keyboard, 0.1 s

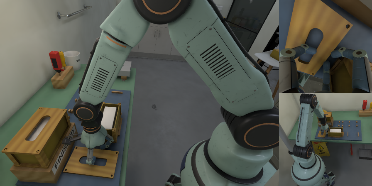R -133 556 331, 0 100 -1, 8 1 100, 37, tips 0 -34 133, 18 14 130, -18 14 130. Base. Camera 572, 5 59 80, 100 -8 0

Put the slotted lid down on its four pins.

> r3 x15
